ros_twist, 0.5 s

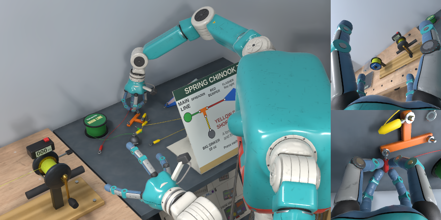R 488 -521 24, 17 14 -98, 97 16 19, 16, tips 0 -14 120, 15 0 121, 0 15 122, -15 0 122. L 394 322 431, 66 -75 -7, -74 -67 5, 126, tips 0 73 123, 73 0 123, 0 -73 123, -73 0 123. Base. Camera 278 1261 1258, 4 -82 -57, -100 -3 -3

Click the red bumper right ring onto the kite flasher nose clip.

right_twist: {linear: {x: 0.029, y: 0.069, z: 0.107}, angular: {x: -0.27, y: -0.18, z: -0.41}}
right_gripper: {position: 0.024}
right_thumb: {thumb_x: 0.000, thumb_y: -0.009, thumb_z: 0.005}
right_index: {index_x: 0.007, index_y: 0.000, index_z: 0.002}
right_middle: {middle_x: 0.000, middle_y: 0.009, middle_z: 0.002}
right_ring: {ring_x: -0.008, ring_y: 0.000, ring_z: 0.002}
left_twist: {linear: {x: 0.000, y: 0.000, z: 0.000}, angular: {x: 0.00, y: 0.00, z: 0.00}}
left_gripper: {position: 0.126}
left_thumb: {thumb_x: 0.000, thumb_y: 0.000, thumb_z: 0.000}
left_index: {index_x: 0.000, index_y: 0.000, index_z: 0.000}
left_middle: {middle_x: 0.000, middle_y: 0.000, middle_z: 0.000}
left_ring: {ring_x: 0.000, ring_y: 0.000, ring_z: 0.000}
cmd_vel: {linear: {x: 0.000, y: 0.000}, angular: {z: 0.000}}
